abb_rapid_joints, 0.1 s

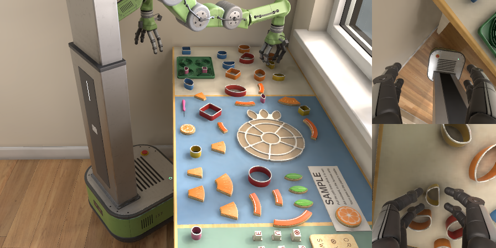R joints 4 43 25 24 143 112 -28, 669 -244 37, 0 0 -100, -98 22 0, 41, tips 19 -28 147, 18 29 147, -18 29 147, -18 -29 147. L joints -4 -67 61 119 120 148 -139, 240 185 67, 0 0 -100, 11 -99 0, 126, tips 18 74 147, 18 -74 147, -18 -74 147, -18 74 147. Torso joints 685. Base. Camera -647 -1241 825, 50 63 -60, 79 -61 2
T_ROB_R: MoveAbsJ [4.4,43.0,24.7,24.0,143.5,111.8,-28.1], vmax, fine, tool0;
T_ROB_R: g_MoveTo 41.4;
T_ROB_R: Set_thumb [18.8,-28.3,146.8];
T_ROB_R: Set_index [18.4,29.0,147.1];
T_ROB_R: Set_middle [-18.4,29.2,146.5];
T_ROB_R: Set_ring [-18.4,-28.7,146.7];
T_ROB_L: MoveAbsJ [-4.0,-67.4,61.3,118.7,120.3,147.6,-139.3], vmax, fine, tool0;
T_ROB_L: g_MoveTo 126.1;
T_ROB_L: Set_thumb [18.4,74.0,146.6];
T_ROB_L: Set_index [18.4,-74.1,146.5];
T_ROB_L: Set_middle [-18.4,-74.1,146.5];
T_ROB_L: Set_ring [-18.4,74.1,146.5];
Set_torso [684.5];
Set_base [0.0,0.0,0.0];

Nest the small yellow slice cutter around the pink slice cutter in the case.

T_ROB_R: MoveAbsJ [4.5,42.9,23.3,24.4,144.3,110.1,-27.3], vmax, fine, tool0;
T_ROB_R: g_MoveTo 23.7;
T_ROB_R: Set_thumb [18.8,-21.1,146.3];
T_ROB_R: Set_index [18.4,20.8,146.6];
T_ROB_R: Set_middle [-18.4,22.0,146.1];
T_ROB_R: Set_ring [-18.4,-21.5,146.2];
Set_base [-0.1,0.1,0.0];
